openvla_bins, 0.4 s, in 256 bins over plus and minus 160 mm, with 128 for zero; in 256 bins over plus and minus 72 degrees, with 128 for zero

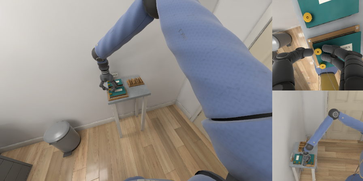R -243 -6 839, 0 75 66, 100 1 -1, 23, tips 0 -23 159, 15 22 160, -15 21 160. Base. Camera 588, 0 -76 -65

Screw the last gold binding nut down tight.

128 130 128 128 63 72 38 128 128 128 128 128 128 128 128 128 128 128 128
